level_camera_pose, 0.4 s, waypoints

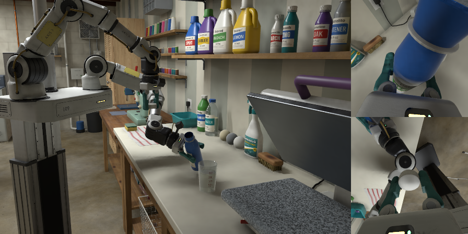R -95 183 1100, 0 100 0, -68 0 -73, 38. L 82 356 1049, 87 37 -32, -48 54 -70, 59. Camera 464, 0 20 98, 100 0 0
R476546525500600500432500427038 L521589512587537468452554430059

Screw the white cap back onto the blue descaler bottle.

R476546525500600500432500427000 L508589514586536464453528416050
